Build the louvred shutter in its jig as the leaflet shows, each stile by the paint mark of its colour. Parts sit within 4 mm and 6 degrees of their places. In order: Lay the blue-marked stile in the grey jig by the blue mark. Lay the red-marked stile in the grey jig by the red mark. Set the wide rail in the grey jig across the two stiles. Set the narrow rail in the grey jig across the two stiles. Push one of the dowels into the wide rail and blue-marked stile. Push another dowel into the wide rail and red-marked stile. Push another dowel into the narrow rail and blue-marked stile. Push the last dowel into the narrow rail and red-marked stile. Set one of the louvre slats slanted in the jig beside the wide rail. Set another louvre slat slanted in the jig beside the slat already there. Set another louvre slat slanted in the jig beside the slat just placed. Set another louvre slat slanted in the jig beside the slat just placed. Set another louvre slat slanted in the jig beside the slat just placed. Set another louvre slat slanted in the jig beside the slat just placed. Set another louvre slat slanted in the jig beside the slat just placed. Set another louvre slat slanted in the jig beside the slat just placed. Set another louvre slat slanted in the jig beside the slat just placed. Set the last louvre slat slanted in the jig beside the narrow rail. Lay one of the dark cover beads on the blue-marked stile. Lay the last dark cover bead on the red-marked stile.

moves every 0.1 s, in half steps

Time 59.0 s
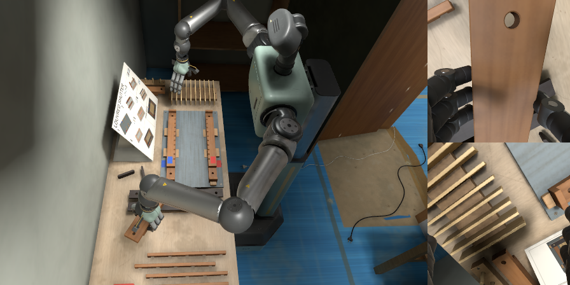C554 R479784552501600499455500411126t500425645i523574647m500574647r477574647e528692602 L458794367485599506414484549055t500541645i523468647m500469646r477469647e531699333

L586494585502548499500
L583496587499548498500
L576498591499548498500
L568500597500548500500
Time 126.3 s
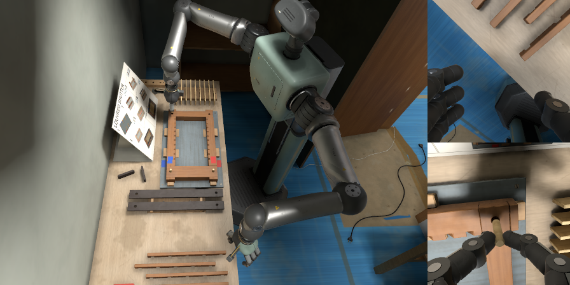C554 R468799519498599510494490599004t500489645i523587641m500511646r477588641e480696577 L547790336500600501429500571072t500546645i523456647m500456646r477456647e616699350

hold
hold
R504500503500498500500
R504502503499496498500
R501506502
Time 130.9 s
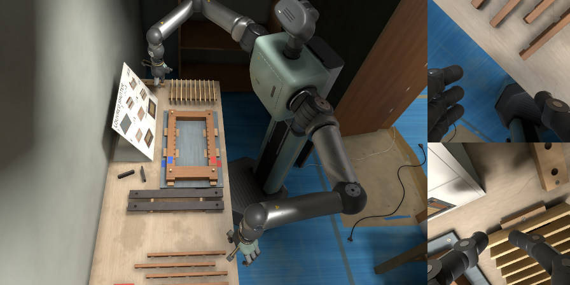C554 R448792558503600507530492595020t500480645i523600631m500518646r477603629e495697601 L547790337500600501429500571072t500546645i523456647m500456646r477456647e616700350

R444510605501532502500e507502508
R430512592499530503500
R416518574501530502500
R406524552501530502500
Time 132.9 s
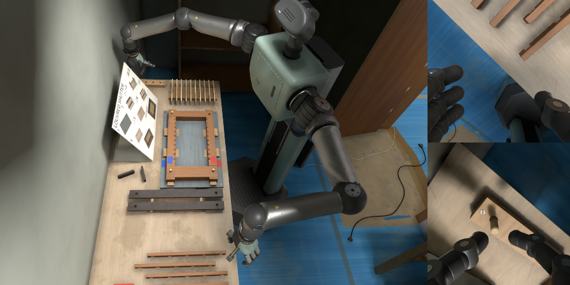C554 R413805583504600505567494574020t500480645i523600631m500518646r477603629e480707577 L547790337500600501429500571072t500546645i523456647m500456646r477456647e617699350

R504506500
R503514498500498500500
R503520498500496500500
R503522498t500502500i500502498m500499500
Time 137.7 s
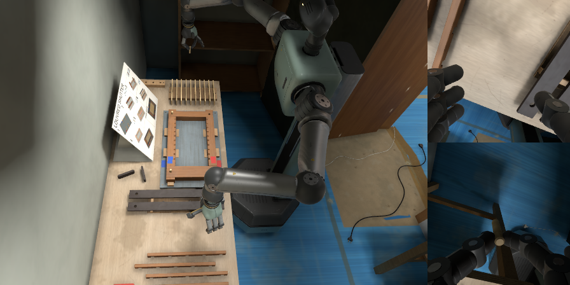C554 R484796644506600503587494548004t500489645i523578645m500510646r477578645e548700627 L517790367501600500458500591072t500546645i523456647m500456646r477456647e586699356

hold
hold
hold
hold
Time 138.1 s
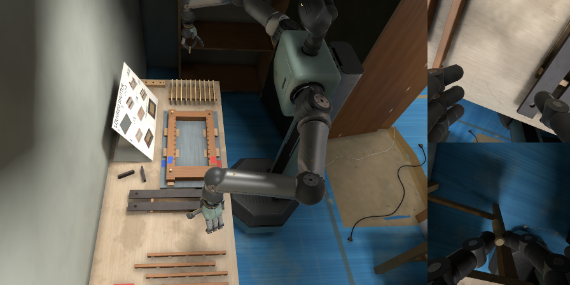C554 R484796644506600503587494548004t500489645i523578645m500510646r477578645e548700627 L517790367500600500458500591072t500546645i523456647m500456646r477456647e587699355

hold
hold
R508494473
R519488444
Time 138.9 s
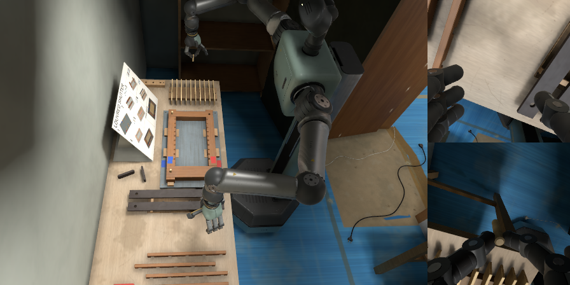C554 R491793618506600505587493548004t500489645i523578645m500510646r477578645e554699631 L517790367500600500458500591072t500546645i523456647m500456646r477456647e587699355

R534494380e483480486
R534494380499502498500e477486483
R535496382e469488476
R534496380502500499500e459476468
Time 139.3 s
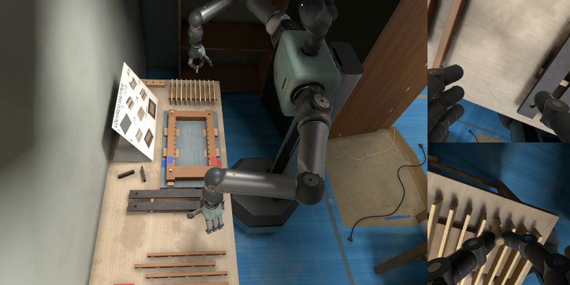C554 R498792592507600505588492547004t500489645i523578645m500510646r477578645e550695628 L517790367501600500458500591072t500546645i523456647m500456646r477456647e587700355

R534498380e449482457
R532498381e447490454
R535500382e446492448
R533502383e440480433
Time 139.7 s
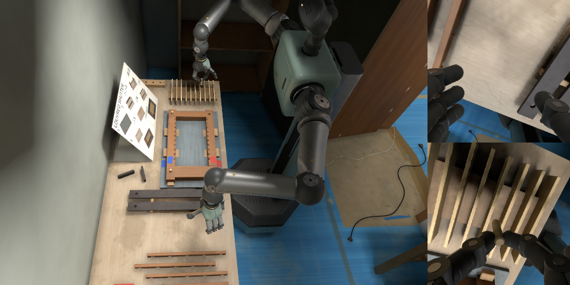C554 R505792566507600506587491548004t500489645i523578645m500510646r477578645e539692619 L517790367501600500458500591072t500546645i523456647m500456646r477456647e587700355

R535502382499500498500e437482423
R533502383e438494418
R533506383499502498500e442502411
R532508384
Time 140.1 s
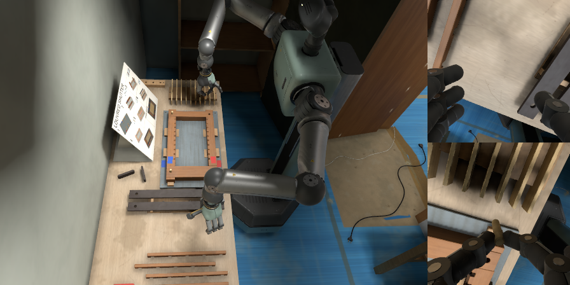C554 R512794540508599507588489547004t500489645i523578645m500510646r477578645e526689601 L517790366501600500458500591072t500546645i523456647m500456646r477456647e587699355

R530514397500500500500
R526520415
R519520444
R512518468
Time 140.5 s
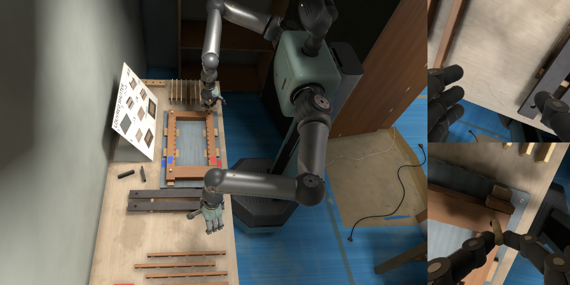C554 R517798523509599507588489547004t500489645i523578645m500510646r477578645e518693584 L517790366501600501458500591072t500546645i523456647m500456646r477456647e587700355

R507512487499500498500
hold
hold
hold
hold
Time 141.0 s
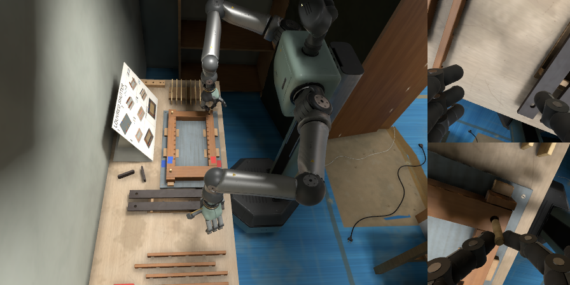C554 R518799522510599507587488547004t500489645i523578645m500510646r477578645e517694582 L517790366501600501458500591072t500546645i523456647m500456646r477456647e587700355

hold
R498500505
hold
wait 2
R504500503
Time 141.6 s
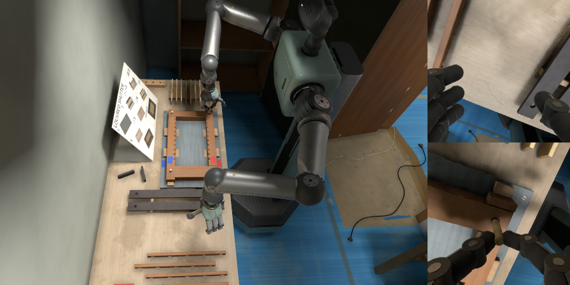C554 R517799523510599507587488547004t500489645i523578645m500510646r477578645e517694583 L517790367501600501458500591072t500546645i523456647m500456646r477456647e587700355

R505502502498498501500
R505506502498496501500
R503508501
R501508502
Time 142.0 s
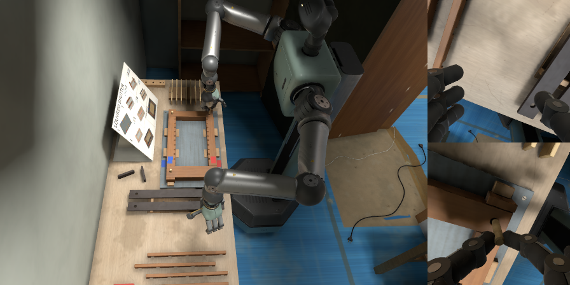C554 R518800523509599507587489549004t500489645i523578645m500510646r477578645e517695583 L517790367501600501458500591072t500546645i523456647m500456646r477456647e587700355

R501508502
R503510501
R503510501
R501510502
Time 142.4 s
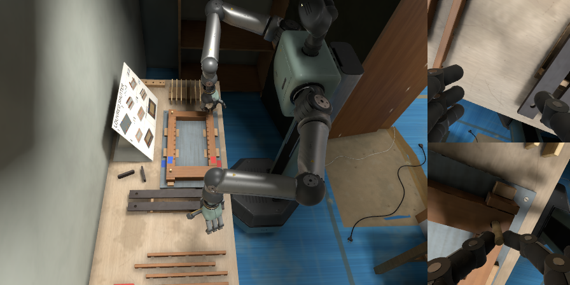C554 R518803523509599507587489549004t500489645i523578645m500510646r477578645e517696582 L517790366501600501458500591072t500546645i523456647m500456646r477456647e587700355

R501510502
R504510503
R504508503
R501508502
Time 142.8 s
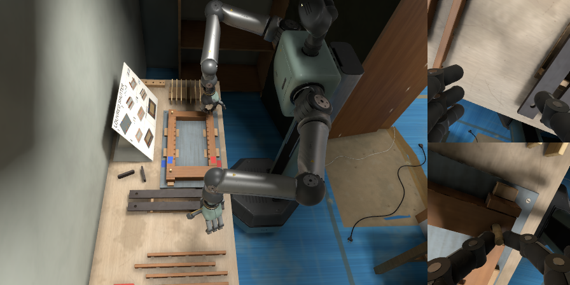C554 R518805523509599506587489549004t500489645i523578645m500510646r477578645e517698582 L517790366501600501458500591072t500546645i523456647m500456646r477456647e587700355

R501510502
R502510503
R502510503
R501508502
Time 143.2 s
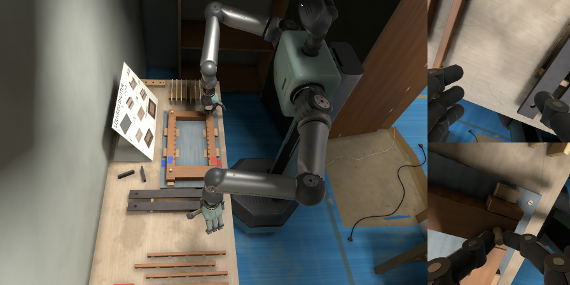C554 R517807523509599507587489549004t500489645i523578645m500510646r477578645e516700582 L517790366501600501458500591072t500546645i523456647m500456646r477456647e587700355

hold
hold
hold
Rt500506498m500490496
Rt500501500m500499500
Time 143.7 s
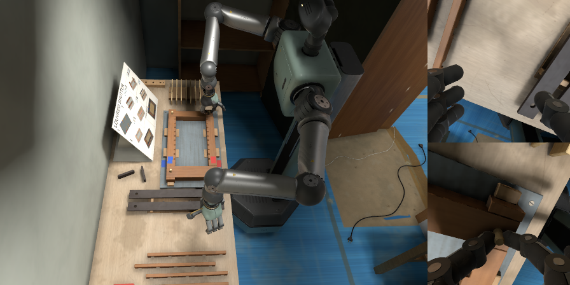C554 R517808523509599507587489549004t500489645i523578645m500510646r477578645e516700581 L517790366501600501458500591072t500546645i523456647m500456646r477456647e587700355

Rt500499500m500501500
hold
Rt500498500m500500499
hold
Rt500494500i500502499m500504500r500502499
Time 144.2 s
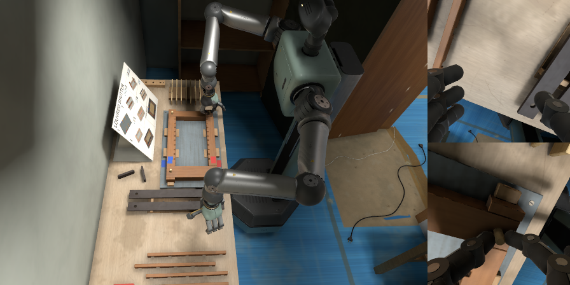C554 R517808523509599506587489549008t500487645i523578645m500513646r477578645e516700581 L517790366501600501458500591072t500546645i523456647m500456646r477456647e587700355

Rt500492500i500513493m500505500r500513493
Rt500491500i500517490m500505500r500517491
Rt500492500i500518489m500502500r500518489
Rt500493501r500513491
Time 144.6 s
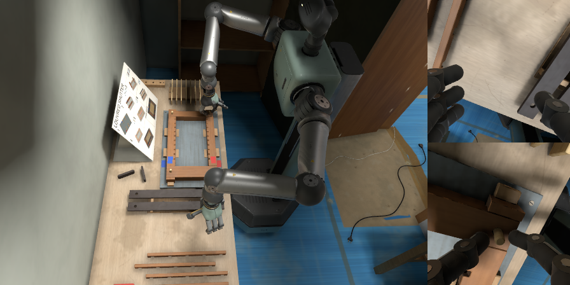C554 R517808523509599506587489549019t500481644i523595636m500518646r477596635e516700581 L517790367501600501458500591072t500546645i523456647m500456646r477456647e587700355

Ri500509493r500506495
Ri500506495
Rr500504496
R504492503
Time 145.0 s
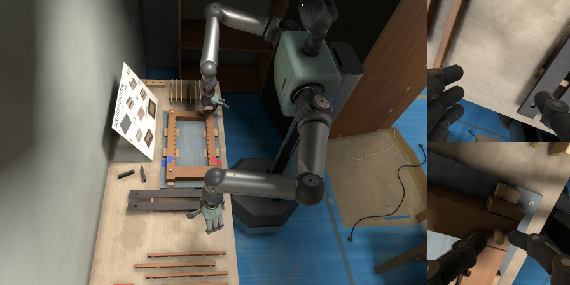C554 R517807523509599506587489549021t500479644i523602630m500517646r477600631e516700582 L517790366501600501458500591072t500546645i523456647m500456646r477456647e587700355

R504480503t500498501i500501499r500503497
R501468502499500503500t500501500e502474508
R501458502495500507500t500503500e508468514
R504460503492500511500t500504500i500501499
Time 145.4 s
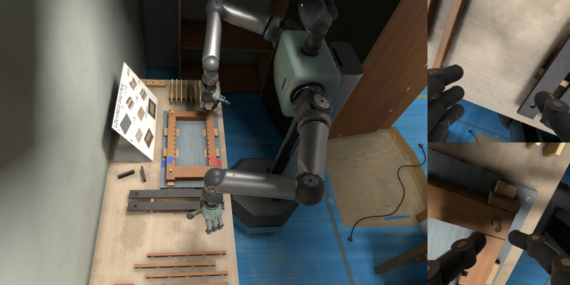C554 R518800522505600504587493549021t500478645i523601631m500517646r477602629e517695584 L517790366501600501458500591072t500546645i523456647m500456646r477456647e587699355

R503470505491500512500t500503500i500502498
R502482503491500509500
R501492502
hold
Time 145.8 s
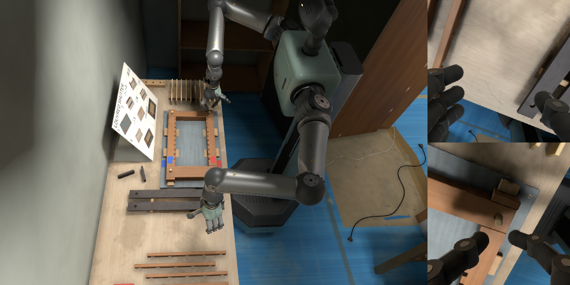C554 R518797523500600500587500549019t500481645i523601631m500517646r477602629e519693589 L517790367500600501458500591072t500546645i523456647m500456646r477456647e587700355

hold
hold
Rt500497501i500501499m500503501r500499501
Rt500484505i500494504m500516504r500493506
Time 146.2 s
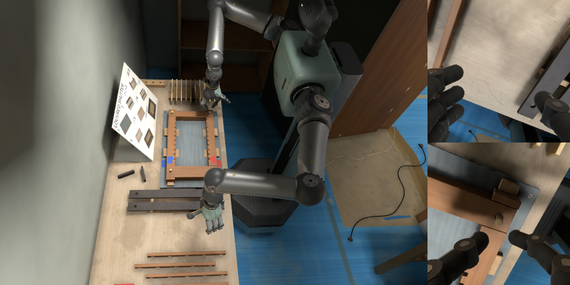C554 R518797523500600500587500549021t500480645i523600631m500518647r477602629e519693589 L517790366501600501458500591072t500546645i523456647m500456646r477456647e587700355

Rt500466505i500485510m500532504r500482512
Rt500451501i500478513m500547501r500475515
Rt500455496i500484509m500539498r500478513
Rt500468494i500492503m500526496r500486507
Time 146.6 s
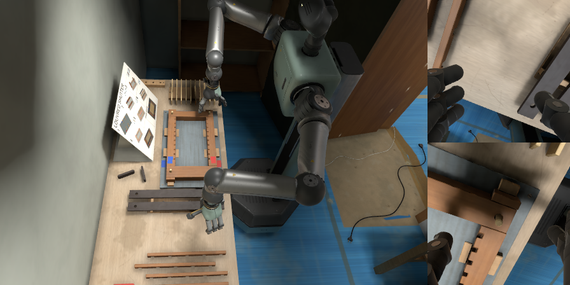C554 R518797523500600500587500549111t500435649i523576648m500564650r477578645e519693589 L517790366501600501458500591072t500546645i523456647m500456646r477456647e587700355

Rm500515496
Ri500503497
Ri500504497
R503498505t500502499i500498497m500497499r500496500
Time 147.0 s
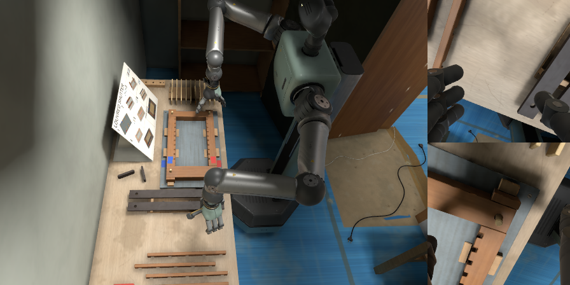C554 R518797523500600500587500549126t500425645i523572649m500574647r477574646e519693589 L517790366501600501458500591072t500546645i523456647m500456646r477456647e587700355

R504496511500502500500t500506500i500495498m500492500r500493500
R504492520500506500500t500510500i500491498m500489500r500490500
R505492529500508500500t500511500i500493498m500489500r500490500
R505494534500508500500t500510500i500492499m500489500r500489500
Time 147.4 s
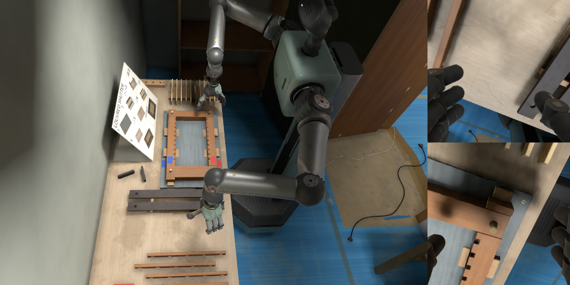C554 R518796527500600500589500545108t500435645i523563647m500561647r477562647e521692592 L517790366501600501458500591072t500546645i523456647m500456646r477456647e587700355

R506496536501508497500t500508500i500491499m500489500r500489500
R506496536501508497500t500506500i500490500m500489500r500489500
R507498537500508500500t500506500i500490500m500489500r500488500
R505498538500508500500t500506499i500489500m500489500r500488500
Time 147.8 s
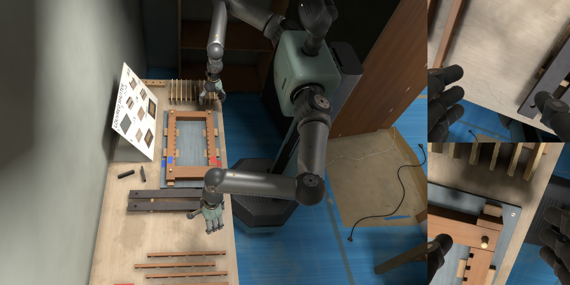C554 R519796535501600500592499540088t500443646i523552647m500548647r477549647e525692600 L517790366501600501458500591072t500546645i523456647m500456646r477456647e587700355

R505500538502508499500t500507499i500489500m500488500r500488500
R507500537501508497500t500508499i500489500m500488500r500488500
R507502537501508497500t500509500i500489500m500488500r500488500
R506502536502508499500t500510500i500488500m500488500r500488500
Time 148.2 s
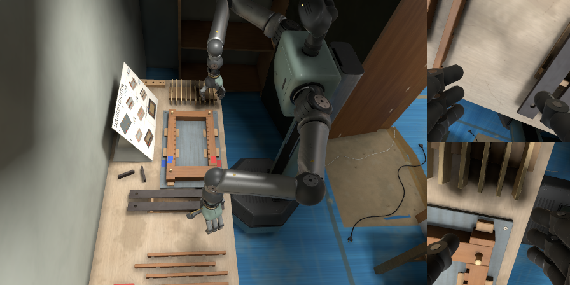C554 R520796543503600501594497534067t500451645i523539647m500535647r477535647e529693607 L517790367501600501458500591072t500546645i523456647m500456646r477456647e587700355

R506502536502508499500t500510500i500488500m500488500r500488500e517498527
R506502536499510498500t500510500i500488500m500488500r500488500e521498525
R507502537499510498500t500510500i500488500m500488500r500488500
R507504537502508499500t500511500i500488500m500488500r500488500
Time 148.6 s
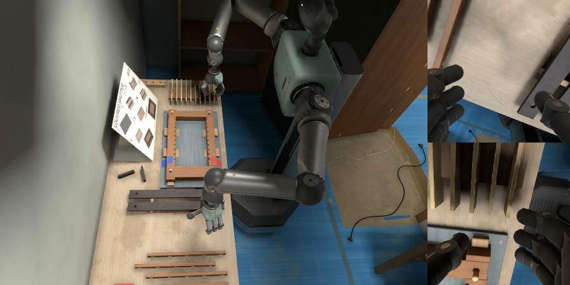C554 R521797550504600501596496527043t500461645i523525647m500522647r477522647e534693613 L517790367501600501458500591072t500546645i523456647m500456646r477456647e587699355

R505502538502508499500t500512500i500488500m500494500r500495500
R504504537501508497500t500512500i500494500m500495500r500494500
R506504536499508498500t500512500i500494500
R506504536500508500500t500513500
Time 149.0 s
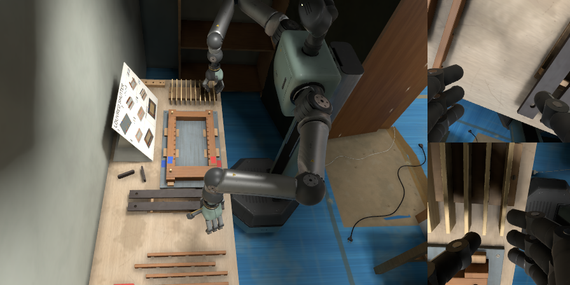C554 R522798558505600501597495522024t500474645i523516647m500516647r477515647e539694619 L517790367501600501458500591072t500546645i523456647m500456646r477456647e587699355

R506504536502508499500t500507500i500498500
R507504537502508499500t500504499i500497499m500497499r500497499
R507506537499508498500t500502500i500499500m500499500r500500499
R506506536499508498500t500504500
